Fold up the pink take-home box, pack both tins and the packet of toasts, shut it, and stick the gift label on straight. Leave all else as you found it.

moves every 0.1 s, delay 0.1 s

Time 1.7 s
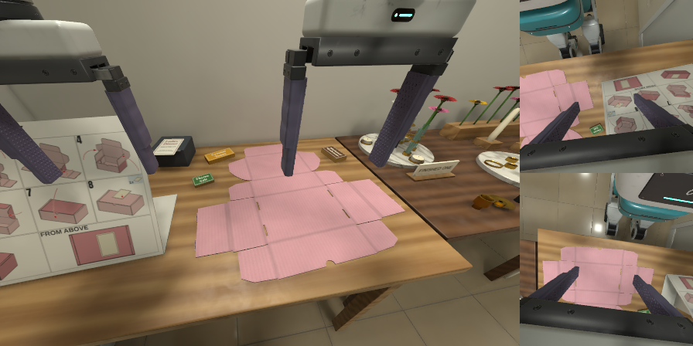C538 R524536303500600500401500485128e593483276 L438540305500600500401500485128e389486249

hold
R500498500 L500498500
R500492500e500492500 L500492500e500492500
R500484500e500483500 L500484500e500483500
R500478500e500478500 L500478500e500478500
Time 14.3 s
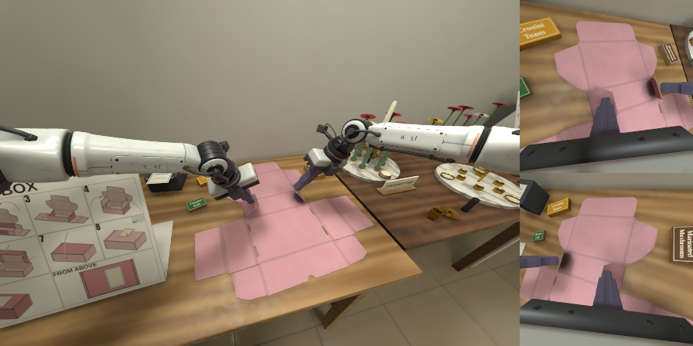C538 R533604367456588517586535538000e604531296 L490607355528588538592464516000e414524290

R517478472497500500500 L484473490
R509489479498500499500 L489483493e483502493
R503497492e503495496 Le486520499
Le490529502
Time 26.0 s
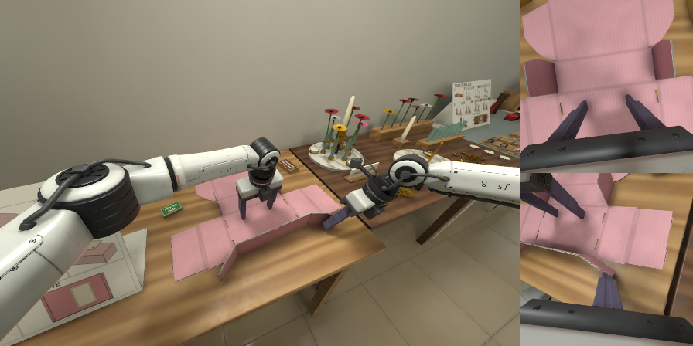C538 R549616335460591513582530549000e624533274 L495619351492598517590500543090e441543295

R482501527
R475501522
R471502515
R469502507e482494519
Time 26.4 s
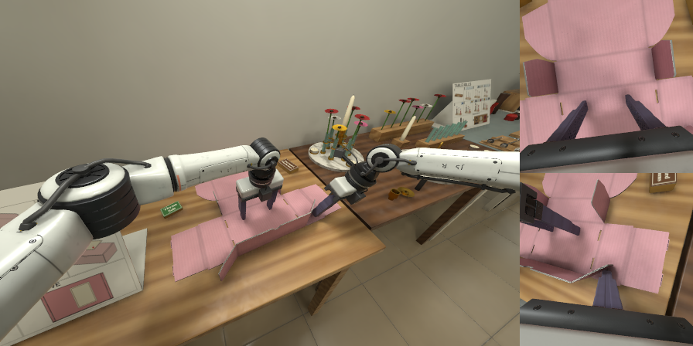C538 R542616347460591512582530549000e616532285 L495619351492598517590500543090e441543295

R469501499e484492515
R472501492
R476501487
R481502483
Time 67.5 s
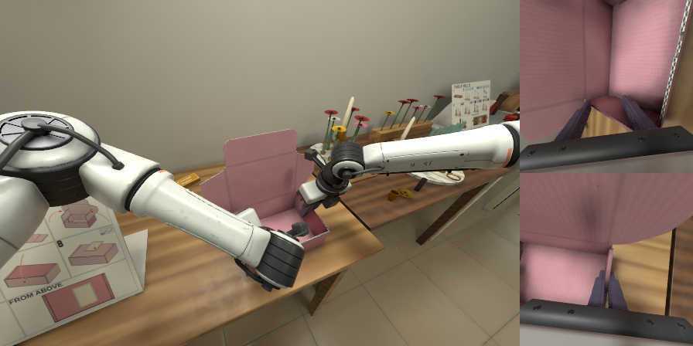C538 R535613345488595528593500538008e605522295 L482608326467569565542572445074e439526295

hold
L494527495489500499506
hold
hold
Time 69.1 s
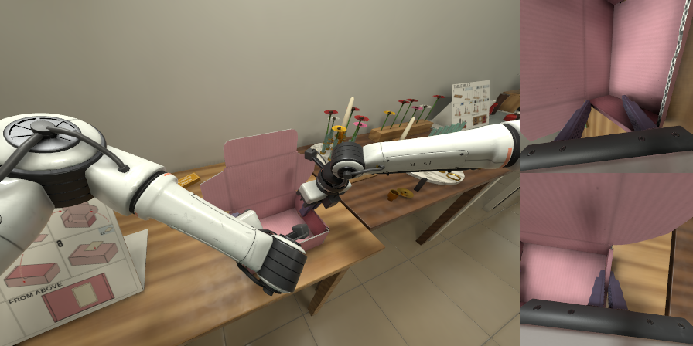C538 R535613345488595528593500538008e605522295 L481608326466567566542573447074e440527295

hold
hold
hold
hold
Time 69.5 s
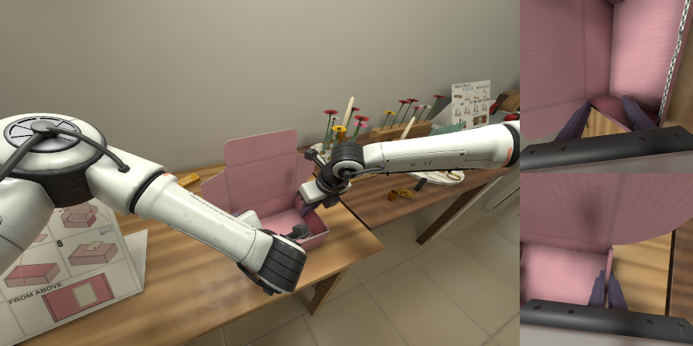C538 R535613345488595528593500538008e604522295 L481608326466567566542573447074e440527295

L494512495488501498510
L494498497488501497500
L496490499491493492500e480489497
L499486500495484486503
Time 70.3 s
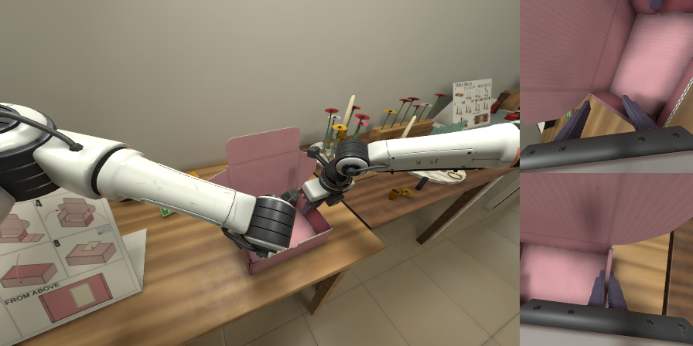C538 R536612345488595528592500538008e606521293 L482603324473581552573552456075e429524293

L500511494497468475500
L498518498494459473478
L498521498493455475500
L499520495494457479475
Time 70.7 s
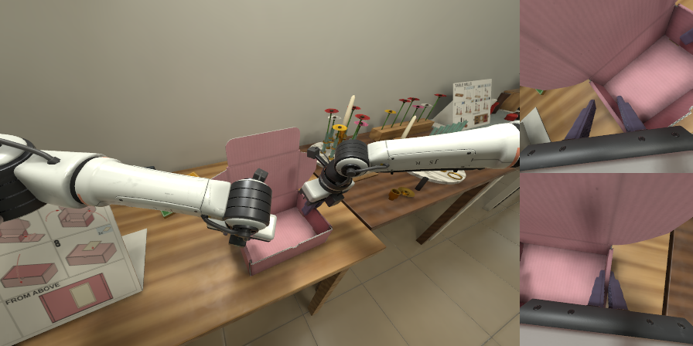C538 R536612345488595528592500538008e606521293 L482607321484591538598518497041e418533292

L500513496497472488500
R501503500499500500532 L498508498498490497481e500502500
R502501495 Le500497500
R504500491499501500540 L496505499500501501500
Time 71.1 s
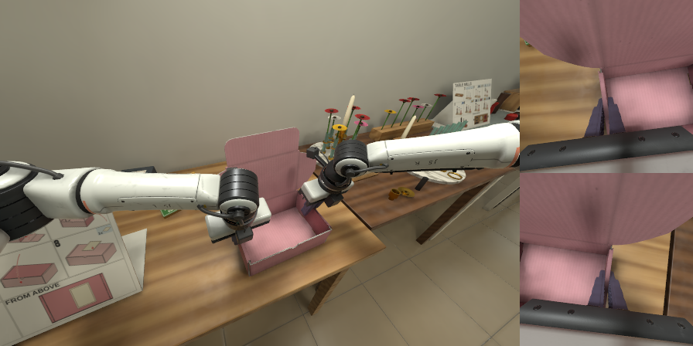C538 R536612345488595528592500538008e606521293 L482612320490596527593499538009e415539292

R507498494499501500540
R508497499500496499540
R503492507507478495540
R494488510515460490525e511504492
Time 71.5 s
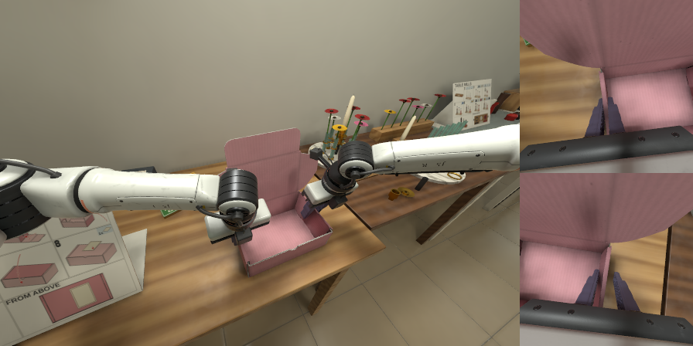C538 R538611343489595528592499538044e608521291 L482612320491596527593499537009e414539291

R490486509522453485500
R490486506525454482500
R492487503526458479500e508506494
R494489501525464478500e505510497
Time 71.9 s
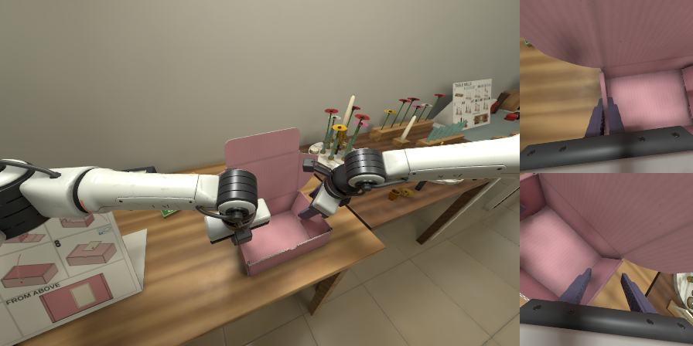C538 R535606346485587547548465580070e611522288 L482612320491596527593499537009e414539291

R499494501520473482500e507514495
R505498503513482488500e511512491
R508501503507488491500e508508492
R509503504503492492500e507506494
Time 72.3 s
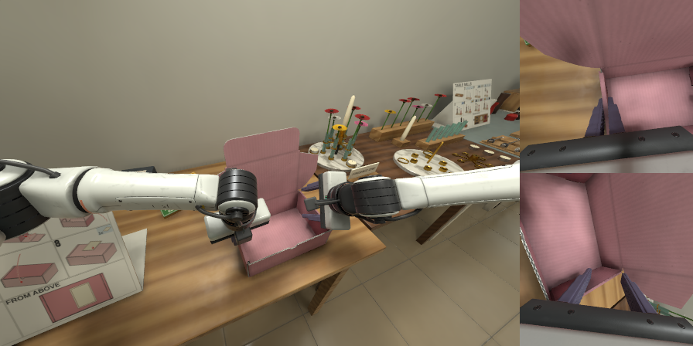C538 R534602346481575564500435576070e615527285 L482612320491596527593498537009e415539291

R509505505501496493500e505506497
R510507506501499495500e500506500
R509514505e500507502
R509521505
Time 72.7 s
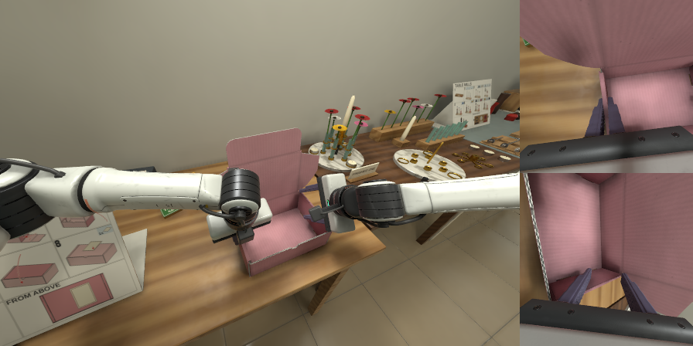C538 R533604346479574564488433573069e616530284 L483612320490596527593499537009e416539292

R510528505
R510529505
R511531504
R511532503
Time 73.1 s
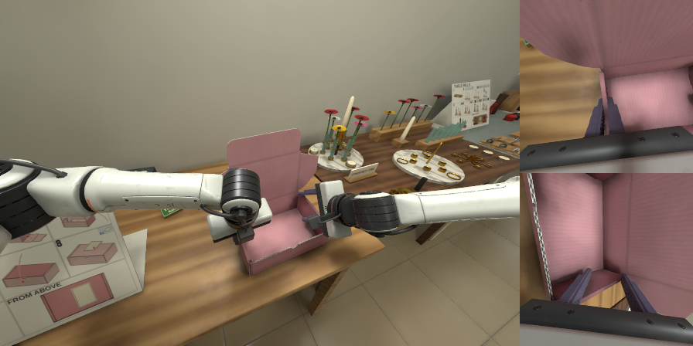C538 R533607347478571567488429570072e616534286 L483612321490596527593499538009e416539293

hold
R512531500
R512531500491502495507
hold
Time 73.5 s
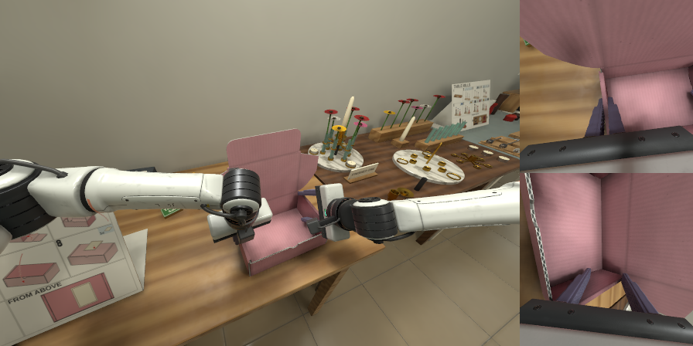C538 R533608348478568570489427567073e616535286 L483612321490596527593499537009e416539293

hold
hold
hold
R511513498490502495510
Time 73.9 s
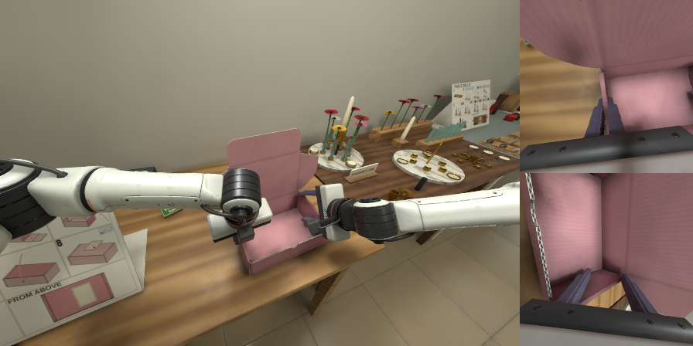C538 R533608348478568570489427567073e616535286 L483612321490596527593499537009e416539293

R511496496490503496500
R506485498489510502500
R500478499488516507500e493481506
R498462500491512505500e493475503 L494505500
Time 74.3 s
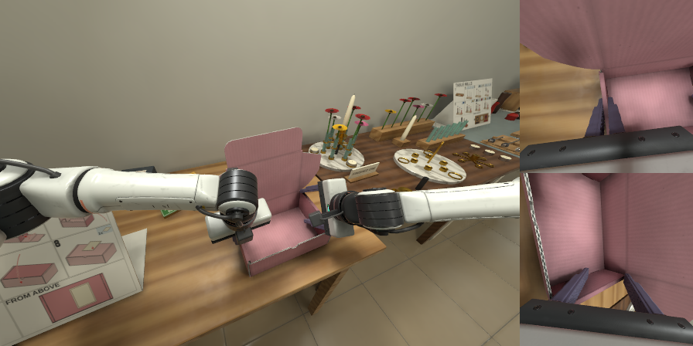C538 R534605345480573565494433574083e617532284 L483612320492596528593497536009e414539291

R499447500496505501492e500474495 L496505501
R499452499e500478494 L492505507499498502500
R501467497499503501500 L486505515499495501500
R514482485493519507500 L481505523500492501500
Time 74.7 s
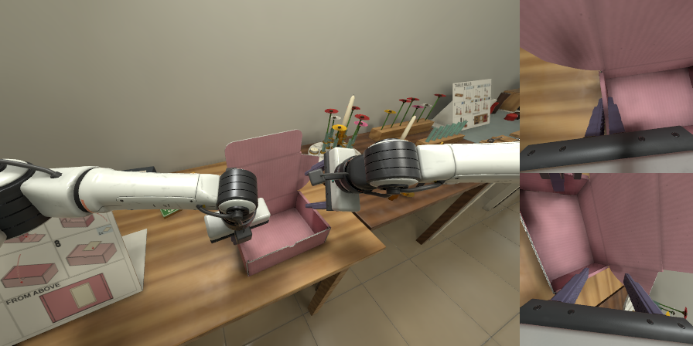C538 R534586345484577561506439579083e616522283 L481612321489596527592499539009e414539292

R529491469487537513500 L479505527500491500500
R535496461484544515500 L477504530500490500500
R534499460484545516500e511499484 L477504530500490500500
R532502462484546516500e511500483 L481504525500492501500
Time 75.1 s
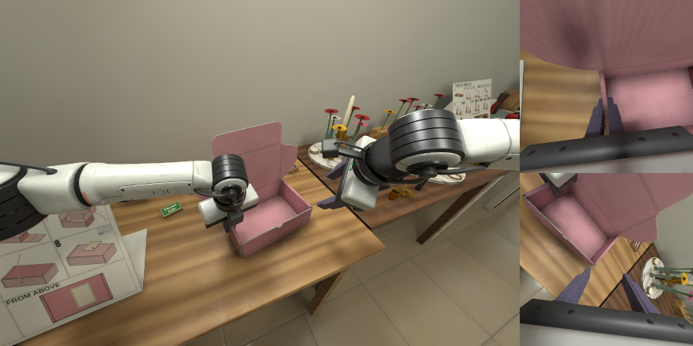C538 R544580333496585553549456575075e619521278 L473612332486596525586500551009e412539291

R529503463483547516500e512505483 L486504519500494501500
R529504462483547516500e515511478 L491505511
R529503461483547516500 L496505505500500500521
R529503460483547516500
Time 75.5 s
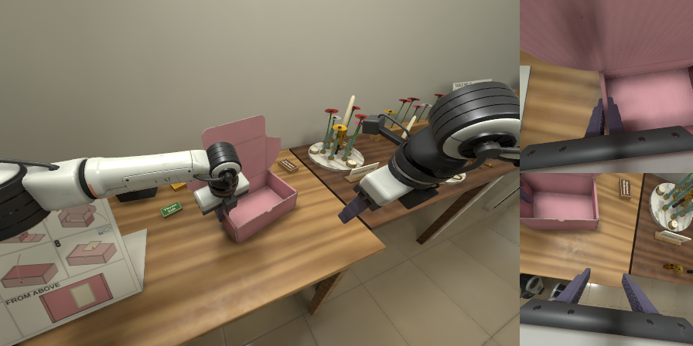C538 R557580316503595531594488530075e625523269 L468612340483596523580500559009e412539291

R526502463484543515500 L498500501
R516502477490527509500 L498481501
R506501492496510503500 L499457501
L500445501
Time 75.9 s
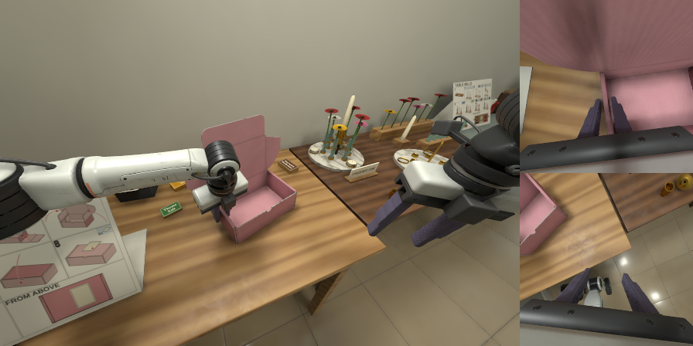C538 R566580302494599512596509474075e632533255 L467609340483596523580500559030e412538290

R500501500 L500447497499502500500
L497456478495511497500
L494467456491522494500
L491480443489528493500
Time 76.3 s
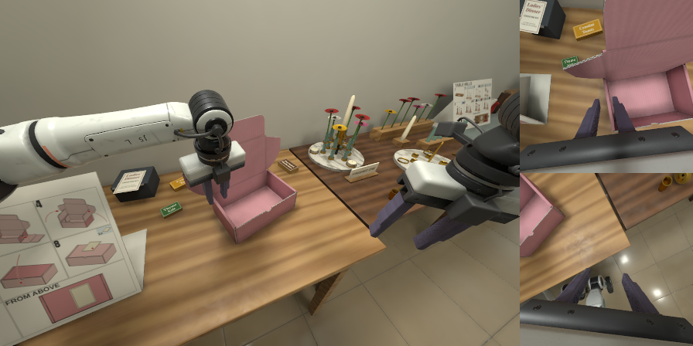C538 R567581301494599511596509473075e631533254 L467587336487597522585500553030e408527288

L491491438488531492500
L490498436487531492500
L490500439488528493500
L494501461492517496500
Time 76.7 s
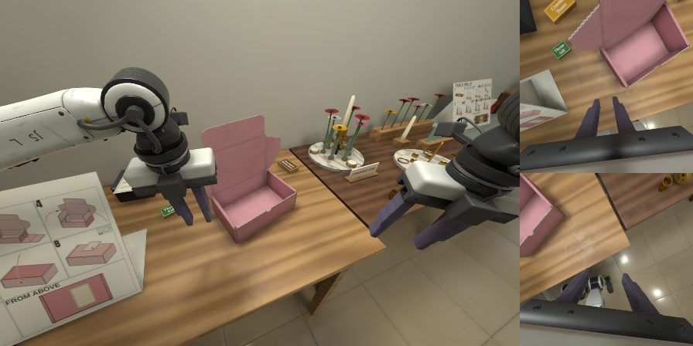C538 R567581301494599511596509473075e632533255 L462581311505600508599494513030e391529278

hold
L501502498498502500500
L500501500499501500500
hold
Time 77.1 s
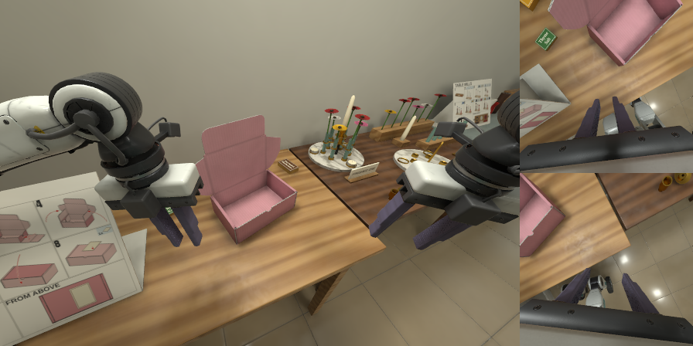C538 R567581301494599511596509473075e632533255 L461581301509600500600491498030e386531275

hold
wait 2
L501500499
hold
hold
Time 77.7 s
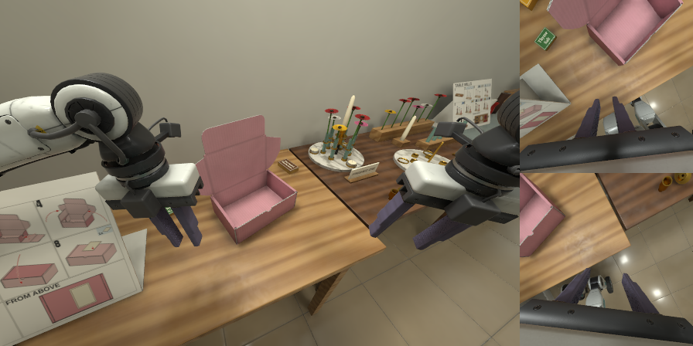C538 R567581301494599511596509473075e632533255 L461581301509600500600491498030e387531275

hold
B500500502
B500500508
B500500518
B500500528
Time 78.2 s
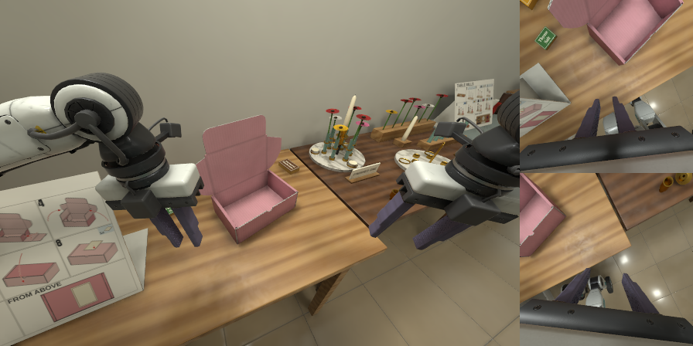C538 R567581301494599511596509473075e632533255 L461581301509600500600491498030e386531275

L499500500 B501500537
B501500545
B501500553
B501500560
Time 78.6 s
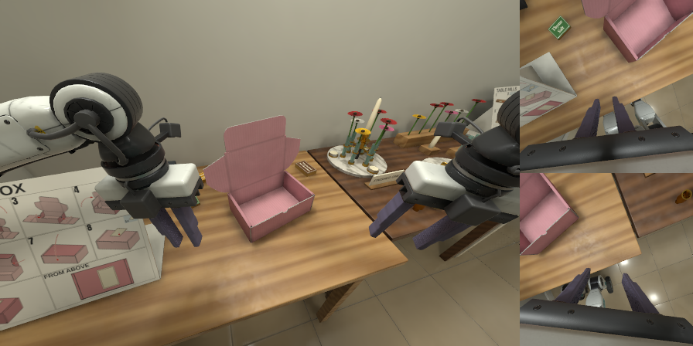C538 R567581301494599511596509473075e632533255 L461581301509600500600491498030e386531275

R499499500 L499500499 B501500566
B501500571
B501500575
L500500500500499500500 B501500578
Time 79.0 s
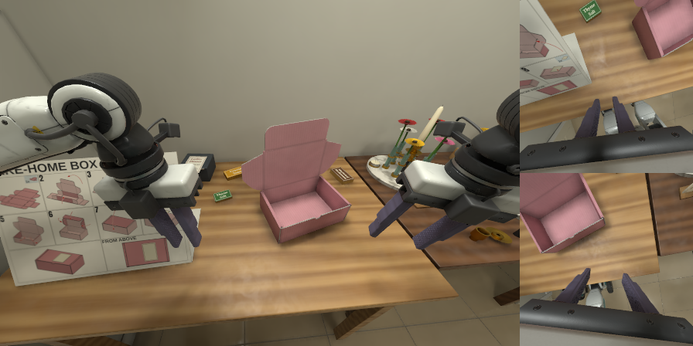C538 R567581301494599510596509473075e632533255 L461581300509600500600491498030e386531275

B502500580
B502500581
B501500580
R500500500 B501500578
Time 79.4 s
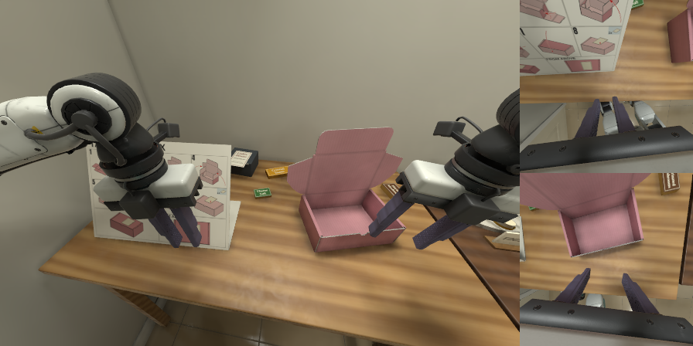C538 R567580301494599510596509473075e632533255 L461581300509600500600491498030e386531275

B501500576
B501500572
B501500566
B502500560
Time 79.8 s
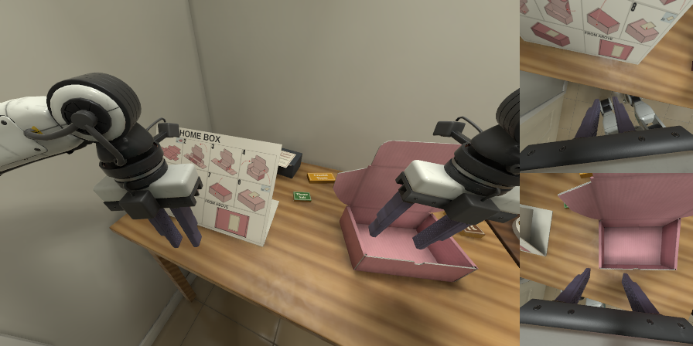C538 R567581301494599510596508473075e632533255 L461581300509600500600491498030e386531275

B501500554
B501500546
B501500537
L501500500 B501500528
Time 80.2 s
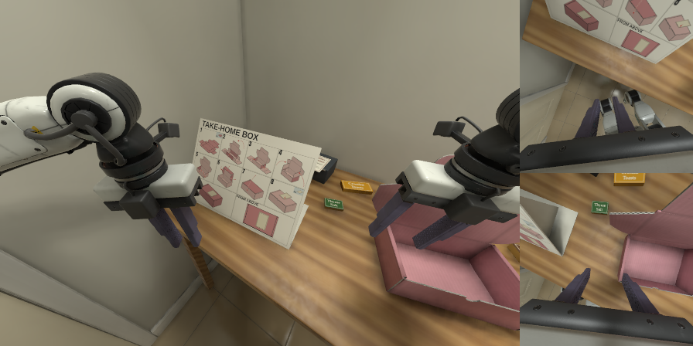C538 R567581301494599510596508473075e632533255 L461581300509600500600491498030e386531275

R501501500 B500500519
R501500499 L501500500500501500500 B500500510
R501500499 L501500500
hold
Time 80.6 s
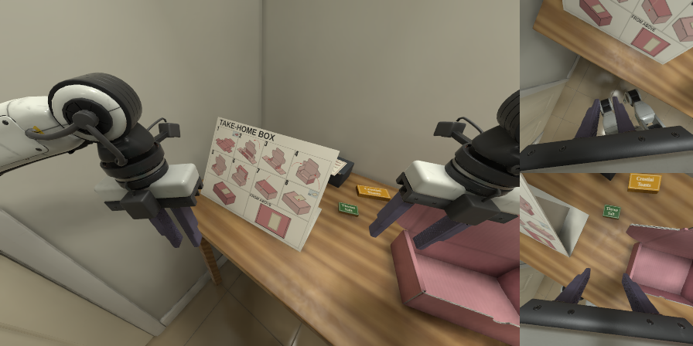C538 R567581301494599511596509473075e632533255 L461581300509600500600491498030e386531275

hold
hold
R500499500 L500499500
R500494500e500494500 L500494500e500494500
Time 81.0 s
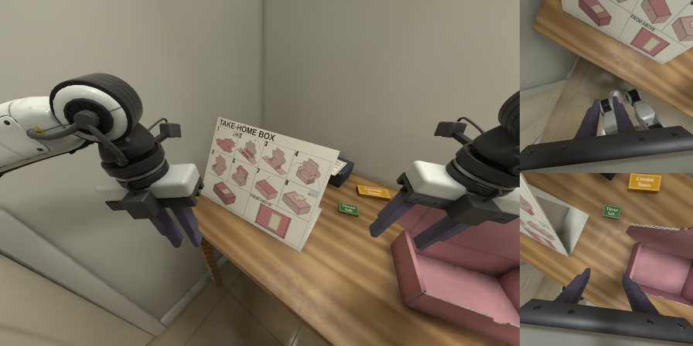C538 R567581301494599511596509473075e632533255 L461581301509600500600491498030e386531275

R500486500e500486500 L500486500e500486500
R500479500e500480500 L500479500e500480500
R500475500e500478501 L500475500e500477500
R500476500e500478501 L500476500e500477500
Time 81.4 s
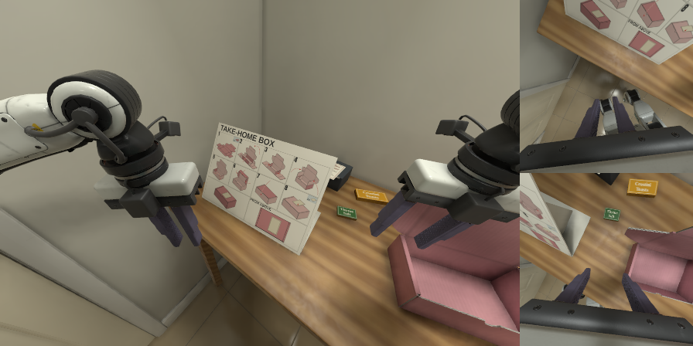C538 R567580301494599511596509473075e632534255 L461580301509600500600491498030e386532275

R500478500e500478500 L500478500e500478500
R500480500e500479500 L500481500e500480500
R500485500e500481499 L500486500e499483500
Re501490498 L500493500
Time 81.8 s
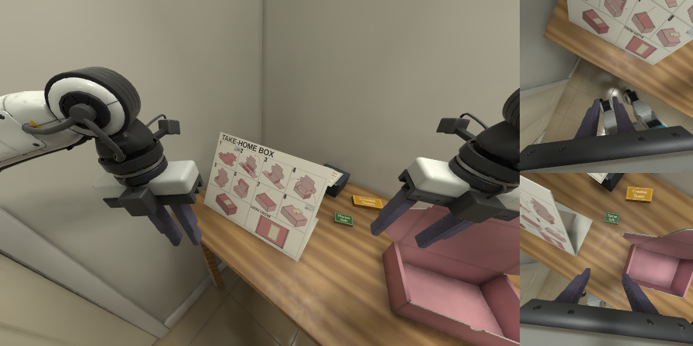C538 R567579301494599511596509473075e632534255 L461580301509600500600491498030e387531275

hold
hold
hold
hold
R500518515498515500495
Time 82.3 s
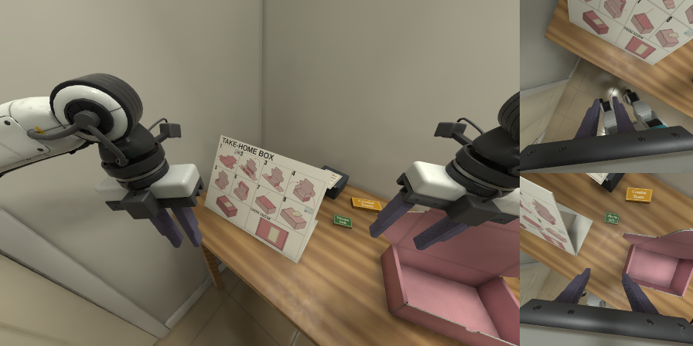C538 R567581301494599511596509473075e632533254 L461581301509600500600491498030e386531275

R500537529497530499500
R500543534496535499500
R500540534497536499500
R501536536499536501500
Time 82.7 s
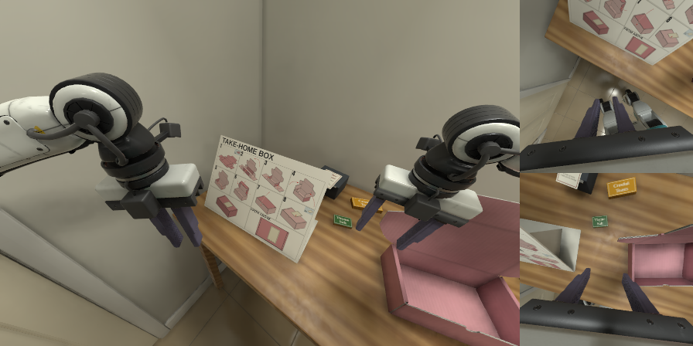C538 R567593311498600507581506441075e629531262 L461581301509600500600491498030e386531275

R502533538502536502500e488496522
R504531541503536501500
R507529543502536499500 L500500500
R511528543500535496500
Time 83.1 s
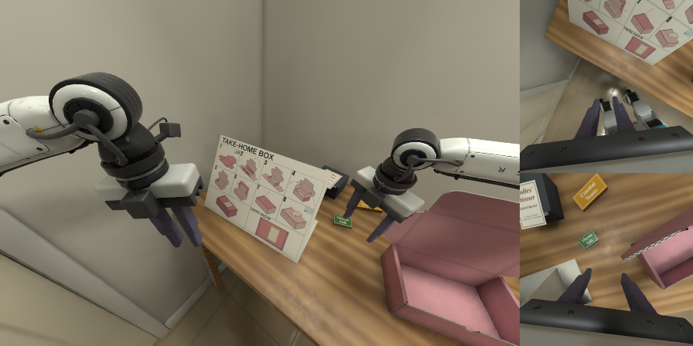C538 R568608327501600507539506408070e623530274 L461581301509600500600491498030e386531275

R515527543498535493500
R517526544496535491500
R516524542496532491500
R510515527498520495500
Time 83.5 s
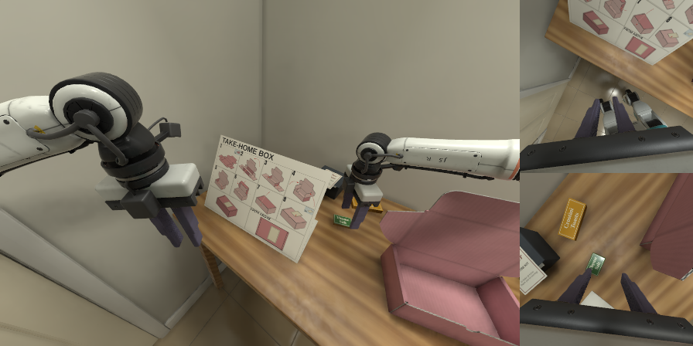C538 R574620346512599499488501401070e611531290 L461581301509600500600491498030e386531275

R504505509500507498500
R501500501
hold
R500503501500500500488
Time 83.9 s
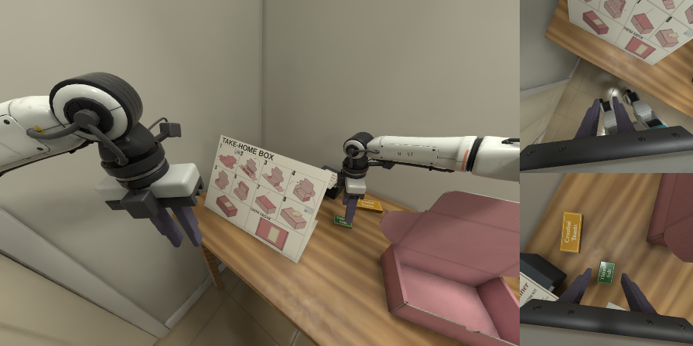C538 R576624353517598495470500405070e604533296 L461581301509600500600491497030e386531275

R499517500500501500500
R498531499500502500500
R498532499
R498523499501501500500e495507504
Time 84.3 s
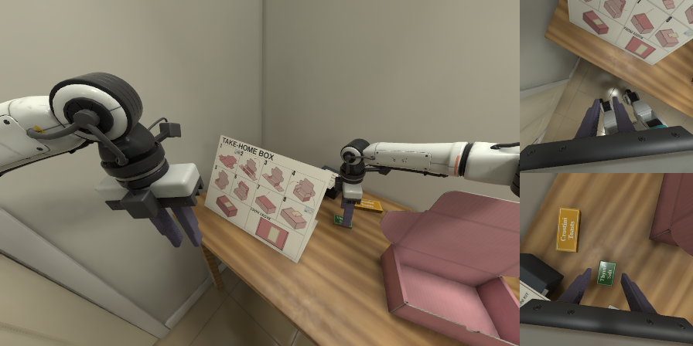C538 R576631352517598494469500405070e602536298 L461581301509600500600491498030e386531275

R499511499501501500500
hold
hold
R500499500500500500482
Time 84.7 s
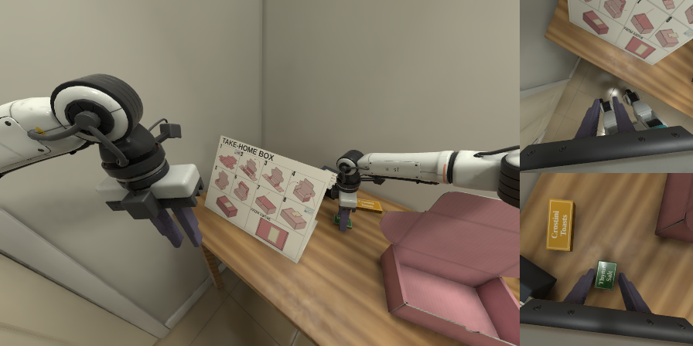C538 R576637352517598495468500405058e601539299 L461581301509600500600491498030e386531275

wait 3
R500500500500500500494
hold
hold
R499486497
